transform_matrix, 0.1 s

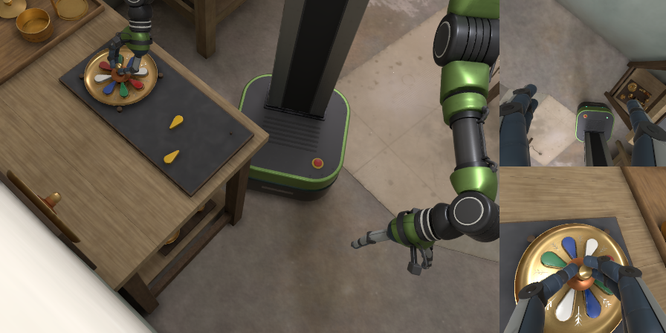R 268 -564 77, 34 -49 -80, -58 -78 23, 12, tips 0 -15 145, 12 9 144, -12 18 147. L 712 219 292, 9 0 -100, 0 -100 0, 126, tips 0 75 145, 12 -74 147, -12 -74 147. Base. Camera 1035 -88 1264, -42 -2 -91, -21 98 7
right matrix: 0.739 -0.579 0.344 0.268 -0.383 -0.781 -0.493 -0.564 0.554 0.232 -0.799 0.077; gripper: 0.012; thumb: 0.000 -0.015 0.145; index: 0.012 0.009 0.144; middle: -0.012 0.018 0.147
left matrix: 0.996 -0.001 0.086 0.712 -0.001 -1.000 0.002 0.219 0.086 -0.002 -0.996 0.292; gripper: 0.126; thumb: 0.000 0.075 0.145; index: 0.012 -0.074 0.147; middle: -0.012 -0.074 0.147
base: 0.000 0.000 0.000

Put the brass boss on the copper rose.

right matrix: 0.739 -0.579 0.344 0.268 -0.383 -0.781 -0.492 -0.564 0.554 0.232 -0.800 0.071; gripper: 0.000; thumb: 0.000 -0.009 0.143; middle: -0.012 0.008 0.144
left matrix: 0.996 -0.001 0.085 0.712 -0.001 -1.000 0.001 0.219 0.085 -0.001 -0.996 0.292
